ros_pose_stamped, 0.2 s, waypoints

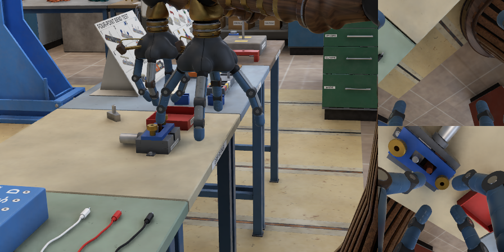R 566 -31 932, -1 0 -100, -9 -100 0, 60, tips 0 -44 179, 36 0 179, 0 36 179, -36 0 179. L 366 307 971, 0 0 -100, 0 -100 0, 195, tips 0 110 179, 110 0 179, 0 -110 179, -110 0 179. Base. Camera 107 1605 1352, 22 -93 -29, -98 -22 -4
right_pose: {position: {x: 0.5655, y: -0.0310, z: 0.9320}, orientation: {x: 0.999, y: -0.043, z: -0.004, w: 0.001}}
right_gripper: {position: 0.0602}
right_thumb: {thumb_x: 0.0000, thumb_y: -0.0442, thumb_z: 0.1786}
right_index: {index_x: 0.0357, index_y: 0.0000, index_z: 0.1788}
right_middle: {middle_x: 0.0000, middle_y: 0.0357, middle_z: 0.1788}
right_ring: {ring_x: -0.0358, ring_y: 0.0000, ring_z: 0.1788}
left_pose: {position: {x: 0.3655, y: 0.3069, z: 0.9707}, orientation: {x: 1.000, y: 0.000, z: -0.001, w: 0.001}}
left_gripper: {position: 0.1954}
left_thumb: {thumb_x: 0.0000, thumb_y: 0.1097, thumb_z: 0.1788}
left_index: {index_x: 0.1098, index_y: 0.0000, index_z: 0.1788}
left_middle: {middle_x: 0.0000, middle_y: -0.1098, middle_z: 0.1788}
left_ring: {ring_x: -0.1098, ring_y: 0.0000, ring_z: 0.1788}
base: {forward: 0.0000, left: 0.0000, turn_left: 0.000}

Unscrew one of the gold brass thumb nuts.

right_pose: {position: {x: 0.5647, y: -0.0300, z: 0.9213}, orientation: {x: 0.996, y: -0.091, z: 0.000, w: 0.002}}
right_gripper: {position: 0.0521}
right_thumb: {thumb_x: 0.0000, thumb_y: -0.0392, thumb_z: 0.1786}
right_index: {index_x: 0.0337, index_y: 0.0000, index_z: 0.1778}
right_middle: {middle_x: 0.0000, middle_y: 0.0337, middle_z: 0.1778}
right_ring: {ring_x: -0.0338, ring_y: 0.0000, ring_z: 0.1778}
left_pose: {position: {x: 0.3656, y: 0.3068, z: 0.9705}, orientation: {x: 1.000, y: 0.000, z: -0.001, w: 0.000}}
base: {forward: 0.0001, left: 0.0000, turn_left: 0.000}
